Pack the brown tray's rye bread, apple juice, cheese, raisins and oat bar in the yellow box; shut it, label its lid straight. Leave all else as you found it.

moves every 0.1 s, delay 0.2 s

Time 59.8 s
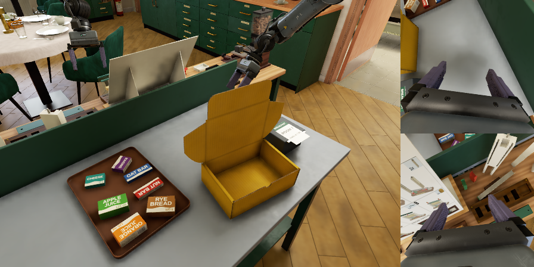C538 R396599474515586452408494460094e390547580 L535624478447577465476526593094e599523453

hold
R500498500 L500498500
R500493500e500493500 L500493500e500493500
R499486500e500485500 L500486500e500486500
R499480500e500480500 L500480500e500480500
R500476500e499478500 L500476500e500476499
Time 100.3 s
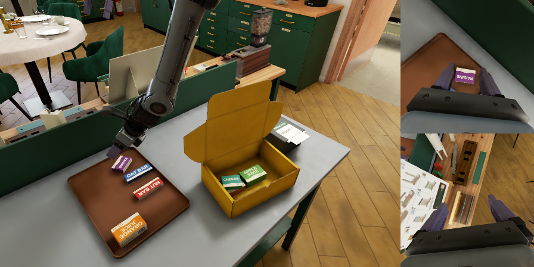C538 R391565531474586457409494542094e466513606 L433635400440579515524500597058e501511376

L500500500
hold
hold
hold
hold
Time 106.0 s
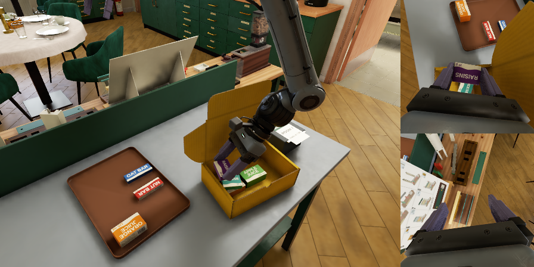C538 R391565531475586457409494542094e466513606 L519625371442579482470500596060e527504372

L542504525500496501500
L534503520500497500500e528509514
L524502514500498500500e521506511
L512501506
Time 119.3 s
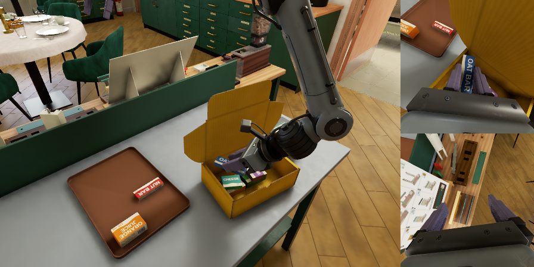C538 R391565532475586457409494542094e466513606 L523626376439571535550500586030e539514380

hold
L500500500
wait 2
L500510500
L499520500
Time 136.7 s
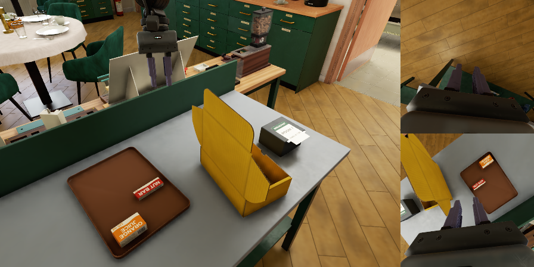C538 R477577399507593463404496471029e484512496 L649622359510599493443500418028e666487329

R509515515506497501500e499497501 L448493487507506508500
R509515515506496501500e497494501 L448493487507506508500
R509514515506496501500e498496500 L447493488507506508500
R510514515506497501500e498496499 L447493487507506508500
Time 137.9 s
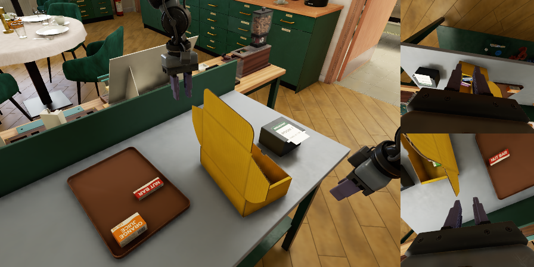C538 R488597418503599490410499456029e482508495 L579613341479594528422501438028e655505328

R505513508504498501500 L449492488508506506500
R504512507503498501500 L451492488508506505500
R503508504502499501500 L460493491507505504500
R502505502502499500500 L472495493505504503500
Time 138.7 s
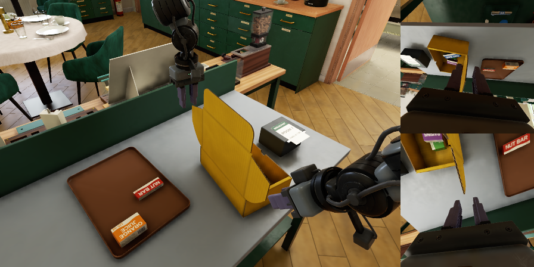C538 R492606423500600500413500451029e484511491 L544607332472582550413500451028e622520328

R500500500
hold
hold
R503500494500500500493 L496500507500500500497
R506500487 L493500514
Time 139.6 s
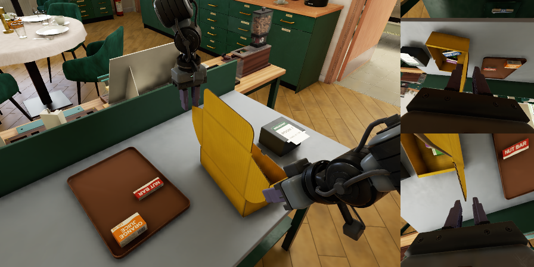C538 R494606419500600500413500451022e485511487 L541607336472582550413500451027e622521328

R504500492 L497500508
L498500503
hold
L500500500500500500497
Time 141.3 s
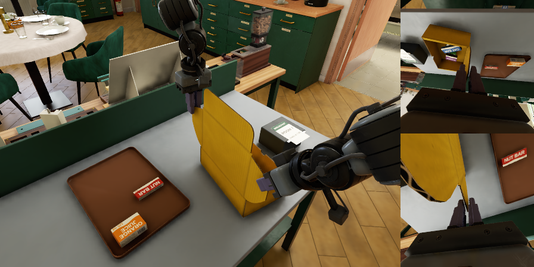C538 R497606414500600500413500451013e487512482 L538607342471582550413500450013e622522330

R500500500500500500497
L500500500500500500497
R500500500500500500497
hold
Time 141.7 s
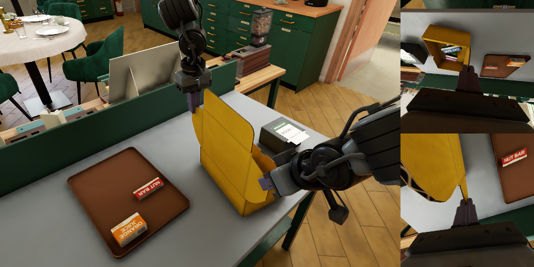C538 R497606414500600500413500451003e487512482 L538607342471582550413500450003e622522330

hold
hold
L500500501500500500507
R500500500500500500507
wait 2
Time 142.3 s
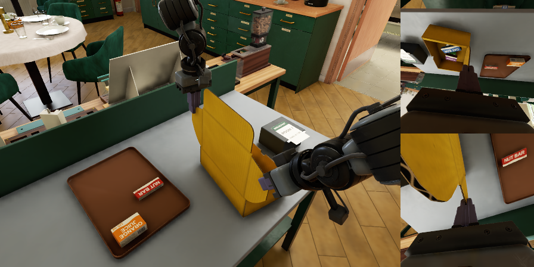C538 R497606414500600500413500451002e487512482 L538607342471582549413500450002e622522330

hold
L500500500500501500507
R500500500500500500507
hold
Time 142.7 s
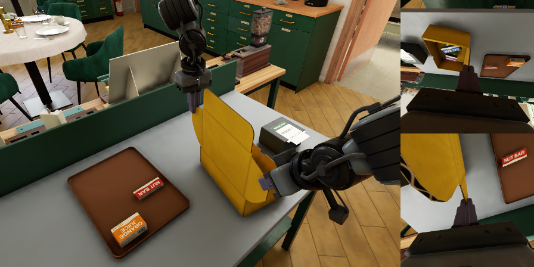C538 R497606414500600500413500451002e487512482 L538607342471582549413500450002e622522330

hold
R502500501500504500500 L502500501500495500500
R504500502500509500500e499499501 L504500503500491500500
R507500503500513500500e498496500 L506500504500487500500
R508500503500516500500e499499501 L506500504500483500500
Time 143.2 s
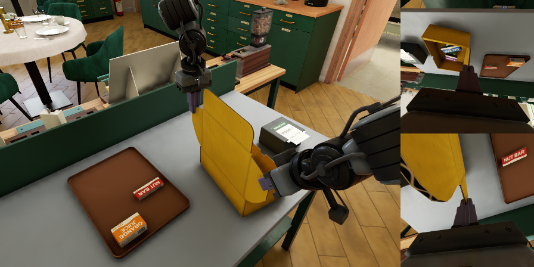C538 R497606414500600500411500455002e487512482 L538607342469582548416500446002e626522330

R509500503500518500500 L506500505500482500500
R510500502500519500500e501502500 L506500506500482500500
R509500501500519500500e499498498 L506500506500482500500
R509500501500518500500e500500498 L506500507500482501500
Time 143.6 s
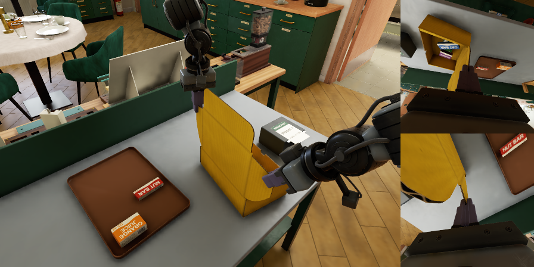C538 R500606415500600500403500474002e487512483 L541607344459582540429499430002e636522332

R510500500500518501500e502504500 L505501508500482501500
R510500500499518501500e502502499 L505501508500482501500
R510500499499518501500e500498496 L505501509500482502500
R510501499499518501500e501500497 L504501509500483502500
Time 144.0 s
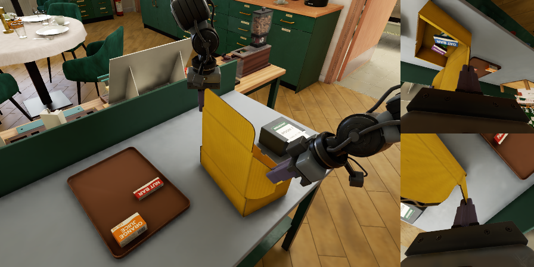C538 R504606416499600499400499502002e487513483 L543607347449582527451499413002e647522336

R510501499499518501500 L504501509500483502500
R511501498498518501500 L503502510500483503500
R511502498498518502500 L503502510500482504500
R511502498498518502500 L504502511500483504500
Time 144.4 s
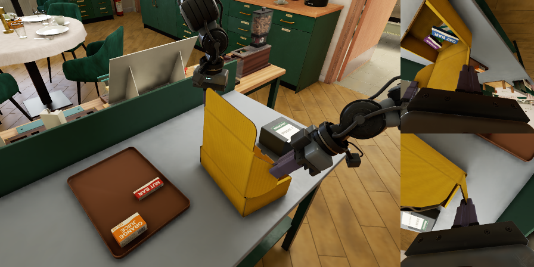C538 R509607416496600498404497529002e487513482 L545607351442580511477497403002e656523342

R511502497497517502500 L503503510499483505500
R511503497496517503500 L503503511499483505500
R511503497496517503500 L503503511500483506500
R511503496495517503500 L503504511500484506500
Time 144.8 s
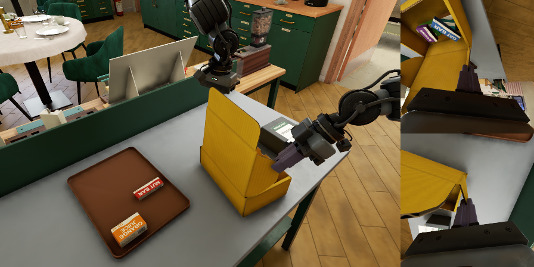C538 R513607415492600495416496554002e490517482 L547608355437577494505495400002e663527352

R511504497495517504500 L502504511500484507500
R511505497494516504500 L502505511500484508500
R511507498493515505500 L503507511499485509500
R512508499492514507500 L505508511498487511500
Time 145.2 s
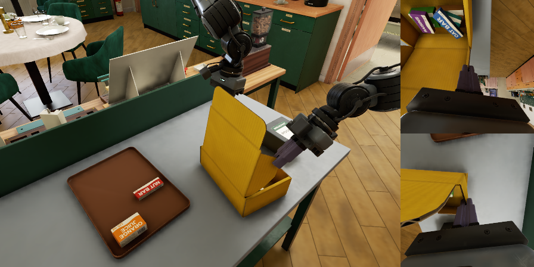C538 R518609414484598491434496575002e494522482 L548609359434571476531496405002e667534368

R513511501491511510500 L508511510496490513500
R513513502490507512500 L509513509495493515500
R513515504491503513500 L510514508494496515500
R512516505491501514500 L510516507492498515500
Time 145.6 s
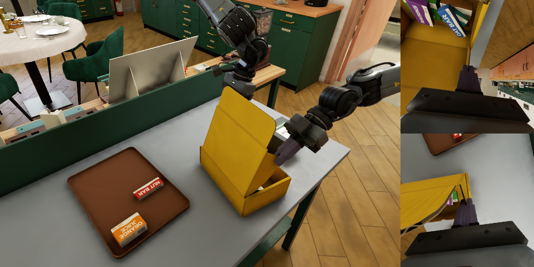C538 R523613413470594484451500587002e498527482 L550613364429558460549500413002e667539385

R511517506491500515500 L509517506491500515500
R509517506492500514500 L508517505492500514500
R506514504494500511500 L506514504494500511500
R504510502496499508500 L504510503496500508500
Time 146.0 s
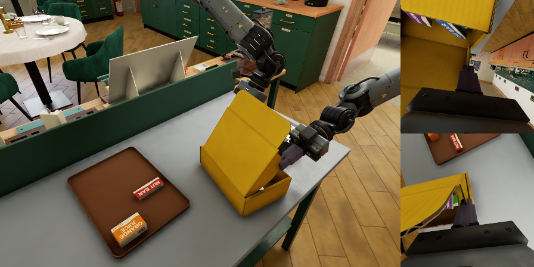C538 R529620415449581472453502588002e501528478 L555619367419534451552502415002e664543394

R502505501497500504500 L502505502498500504500
R501502500
hold
hold
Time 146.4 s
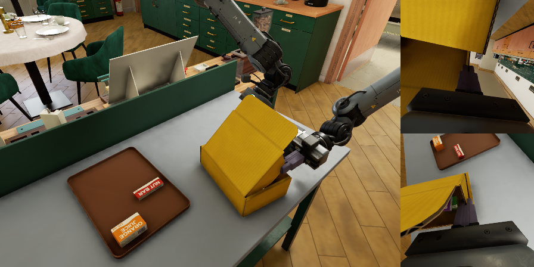C538 R530624417439572466453502588002e506529470 L557624368416519450552503414002e658546400

L500500500500500499522
hold
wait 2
L500501500
L500501499500500500500
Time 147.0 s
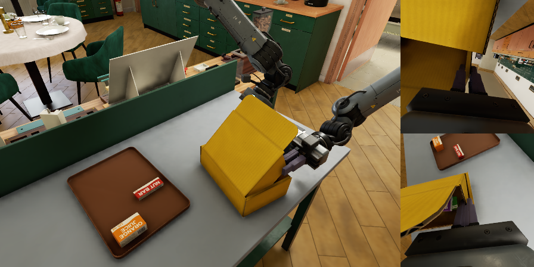C538 R530624417439572466453503588002e506529470 L557624368416519450552502414021e658546399

L505499503
L515496509
L524496509502500499500
L527496502506501499500e523486489
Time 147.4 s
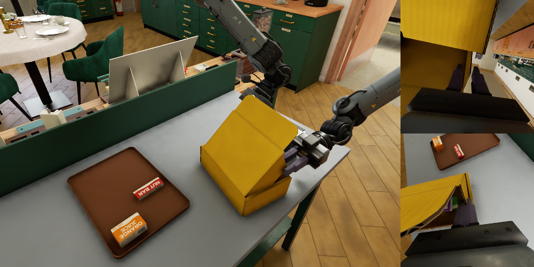C538 R530624416439572466453502588002e506529470 L558624369416519450552502414024e658546400

L525498491510503498500e525483477
L521501480514504497500
L516502475517504496500
L513501476518504496500
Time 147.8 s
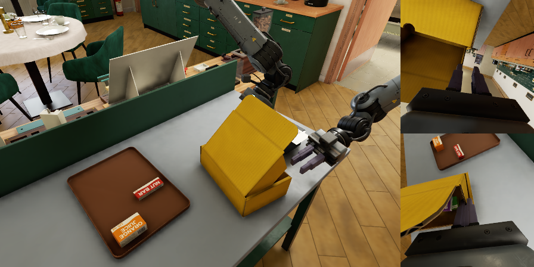C538 R530624417439572466453502588002e506529470 L569622369415527454550511414024e668540396

L510500482518504496500
L506499488517504496500
L501497494517504496500
L499496500517505495500
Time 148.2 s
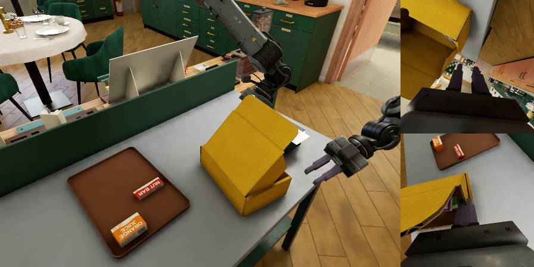C538 R530624417439572466453502588002e506529470 L575623360415542469546532417024e676531381

L497495502517505495500
L496494503518504496500
L496494503518504496500
L496494504517504496500
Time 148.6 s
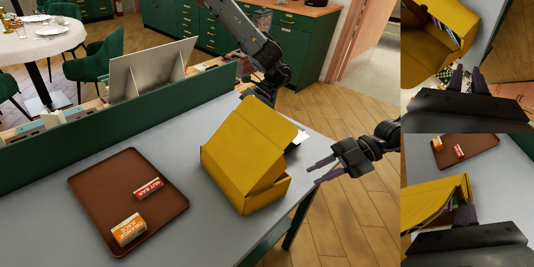C538 R530624417439572466453502588002e506529470 L574620360417554490543552426024e679522366

L496494503517504496500
L496494504518505496500
L497493503518505496500
L497493503517504496500
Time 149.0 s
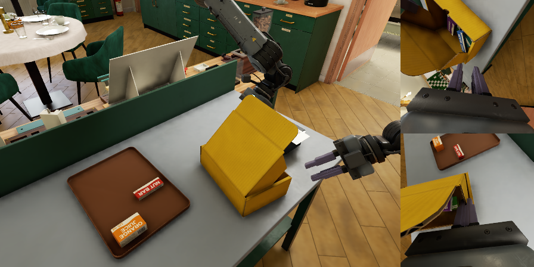C538 R530624417439572466453502588002e506529470 L572618361419559508542566438024e677519359

L497493503517504496500
L497492504518504496500
L497492504518504496500
L497492504517505496500
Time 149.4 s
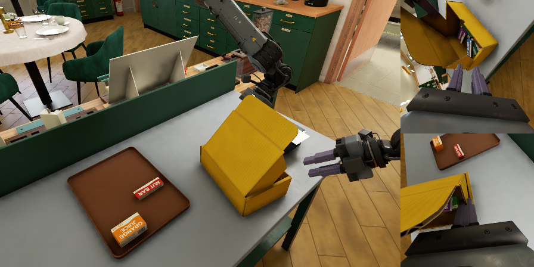C538 R530624417439572466453502588002e506529470 L571615362424558528543578455024e673516350

L497492503517505496500
L496492503518504496500
L496491503518504496500
L497491503517505496500
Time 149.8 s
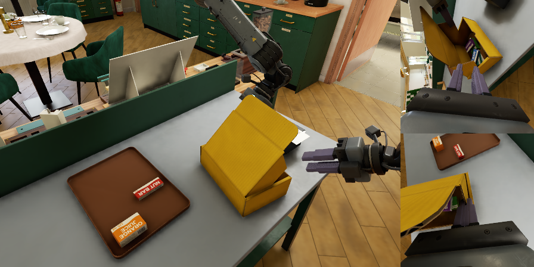C538 R530624417439572466453502588002e506529470 L570611364430552548546585475024e668516345

L497491503517505496500
L497491503518504495500
L497490503518504495500
L497490502517504496500
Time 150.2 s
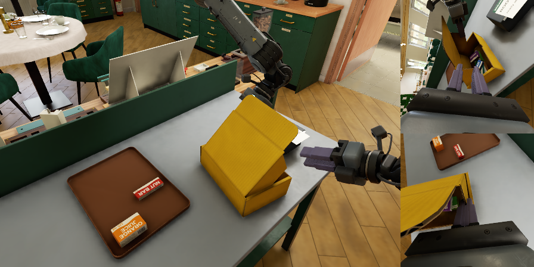C538 R530624417439572466453502588002e506529470 L568607365436541565550586495024e660519341

L497491502517504496500
L497491503517505496500
L497490502517505496500
L497490501518504496500
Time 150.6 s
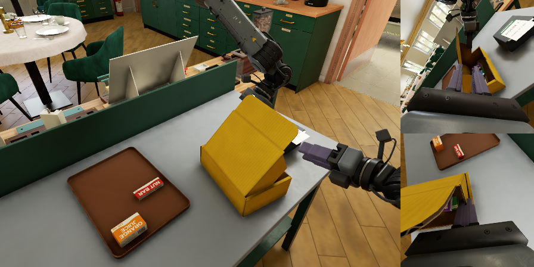C538 R530624417439572466453502588002e506529470 L567603366442525578556582515024e650523338

L496490503517504496500
L495490505516504497500
L493493509512503498500
L490497516506502498500
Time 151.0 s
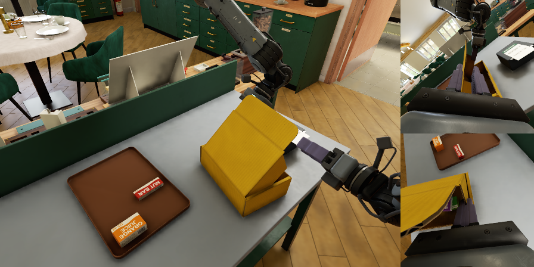C538 R530624417439572466453502588002e506529470 L565599367448506585561572532024e635526335

L490499520
L490500520500500500500
L492500513
L496500506
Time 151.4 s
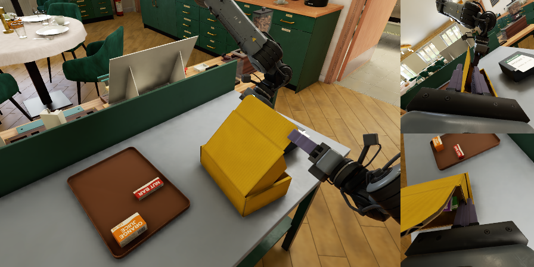C538 R530624416439572466453502588002e506529470 L561597374451500587564568536024e629529336

hold
hold
R500500500500500499540 L501500500500500500497
R500500500500500499540
R500501500500500500540
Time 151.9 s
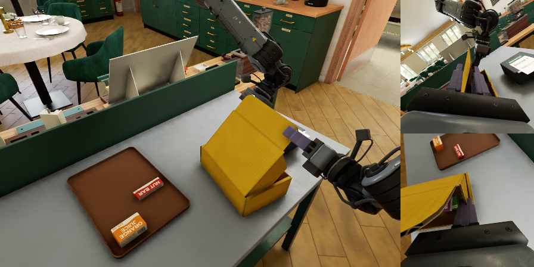C538 R530624416439572466453502588002e506529470 L559597377450500587563568536024e631531339

R500501500500500500540 L500500500500500500497
R500500500500500500540
R500500500500500500534 L500500500500500500497
R500500500
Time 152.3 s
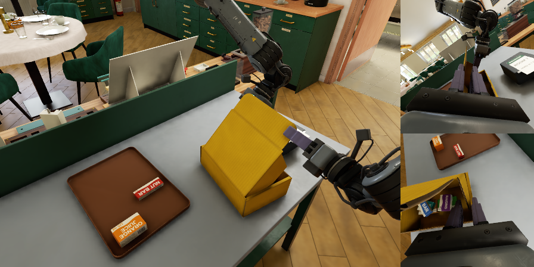C538 R530624417439572466453502588031e506529470 L559597377450500587563568536018e631531339

L500500500500500500497
hold
L500500500500500500497
hold
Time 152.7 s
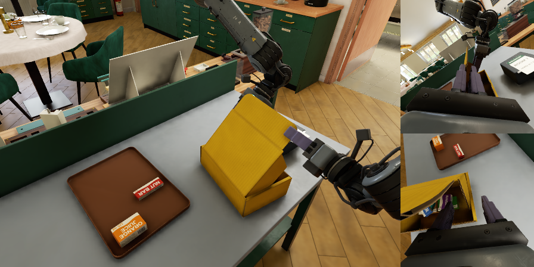C538 R530624417439572466453502588065e506529470 L559597377450500587563568536012e631531339

L500500500500500500497
hold
hold
R501499501
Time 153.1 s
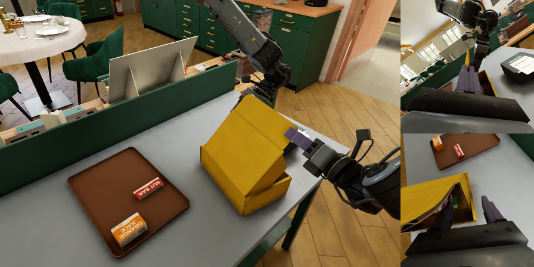C538 R530624416439572466453502588065e506529470 L559597377450500587563568536003e631531339

R507493503
R511486508
R508484516
R500486525
R490492534499500499500
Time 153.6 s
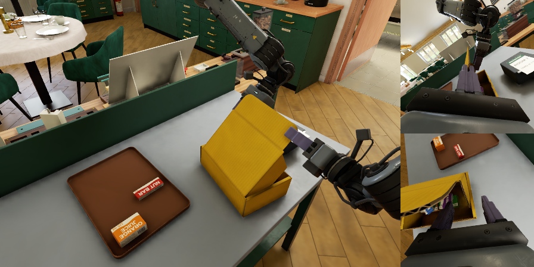C538 R533621418440572466453502588065e505530473 L559597377450500587563569536003e631531339

R483496537498502498500 L500501500500500500500
R486494526496506496500 L501503501498500503500
R496491512493509493500 L503505502496500508500
R501489502492511492500 L505506503494500511500
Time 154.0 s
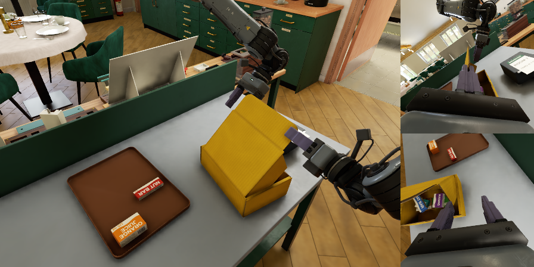C538 R529617432440572465454504589065e498526480 L559597377450500587563569536003e631531338

R503489498492511492500 L505507503493500514500
R505489497491511491500 L506509503492500515500
R505489496491511491500 L505509503491500516500
R504489496492510492500 L505509503491500516500
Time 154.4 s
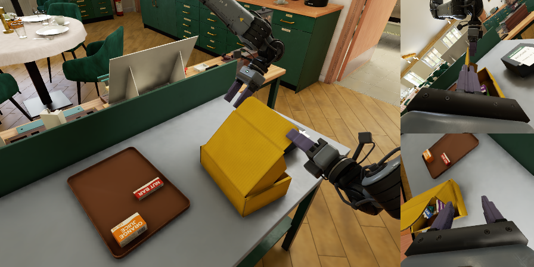C538 R529612435444575466469519593065e493523485 L561600378451500587552580529003e630531338

R504489496492510492500 L504509503492499516500
R504489496491511492500 L504509502492499516500
R505489496491511492500 L504509502491500516500
R505489495491510492500 L503510502491500516500
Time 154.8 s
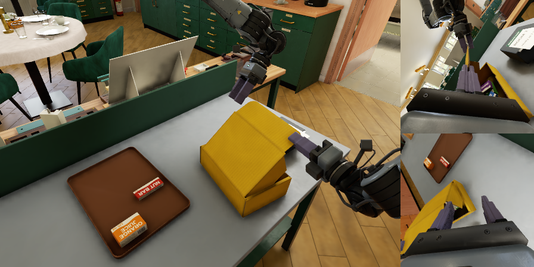C538 R531607433448578465488534593065e491522490 L564604379450500587531593518003e629531338

R505490494491510491500 L503510501491500516500
R506493492492510491500 L502510501491500516500
R508495488492511492500 L502510501491500516500
R511498484491511492500 L501510501491500516500
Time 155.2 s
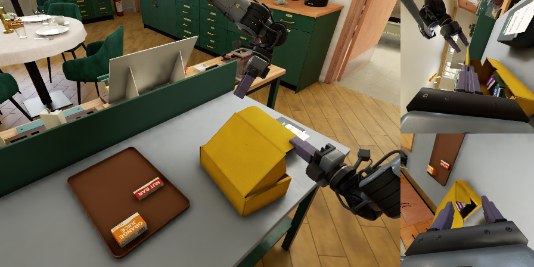C538 R533603431453580462509547588065e489520492 L565608380450500587509600505003e627531338

R513500480491510492500 L501510501491500516500
R514503475492510492500 L500510500491500515500
R517507472492510491500 L500510500492500515500
R519510467491510491500 L500510500492500516500
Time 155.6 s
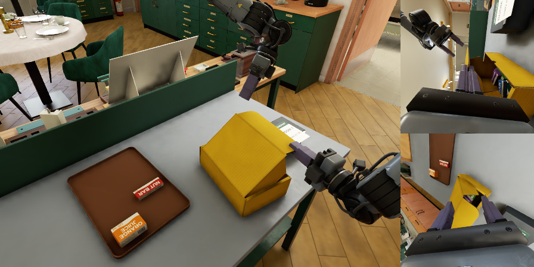C538 R538601424457581459529555578065e491522491 L566613380450500587485599491003e625533339

R520512464491511492500 L499509500491500516500
R521513463491511492500 L499509499491500516500
R521513463491510491500 L499509499491500515500
R520512463492510491500 L497509499491500515500
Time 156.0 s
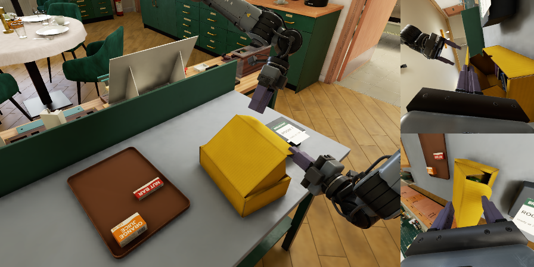C538 R546606410460581456549559565065e499528483 L566617380450500587463591479003e622534341

R519512463492510492500 L497509499491500516500
R512514468493508493500 L497509499492500516500
R503515474495506495500 L497508499492500515500
R495514483497503497500 L497506500493500512500
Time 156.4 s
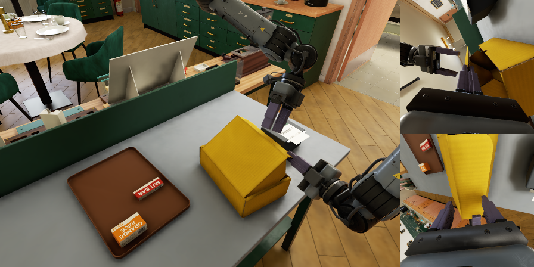C538 R555611394464580452566558548065e510534473 L565621380450500587444576468003e619537343

R492511490 L499504499495500508500
R493506496 L499502500497500505500
R498501499500500500500 L500501500499500502500
hold
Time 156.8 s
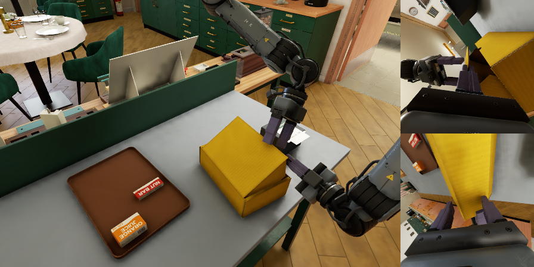C538 R554617385465579450571557541065e515535469 L564624379450500587432562461003e616539346

hold
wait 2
L500500500500500500510
hold
hold
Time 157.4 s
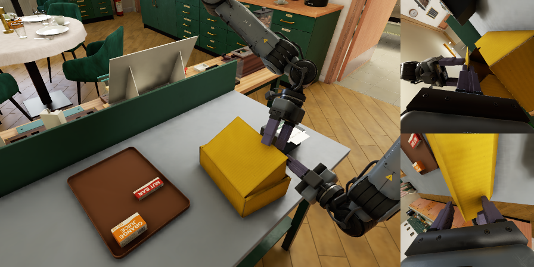C538 R554618385465579450571557541065e515535469 L564624379450500587431561460003e616539346

hold
L503500495
L508499487
L512499478499500501500
